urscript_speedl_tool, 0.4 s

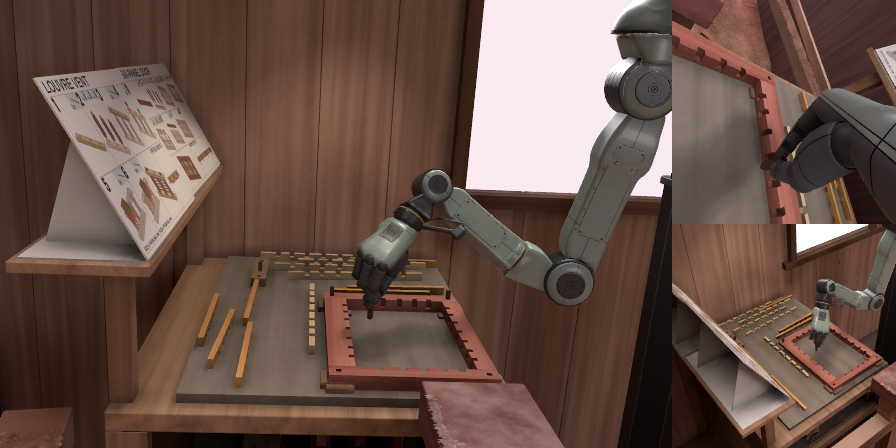R 97 487 1260, -24 96 12, -59 -5 -80, 0, tips 20 45 148, 22 68 150, 8 54 76, -14 52 67. Base. Camera 592, 1 26 97, 100 -5 0

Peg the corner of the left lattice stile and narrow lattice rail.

speedl(in_tool([0.226, 0.032, -0.060, -0.14, 0.03, -0.49]), a=5)
rq_move(254)
set_thumb([0.000, 0.000, 0.000])
set_index([0.000, 0.000, 0.000])
set_middle([0.000, 0.000, 0.000])
set_ring([0.000, 0.000, 0.000])
set_base([0.000, 0.000, 0.000])
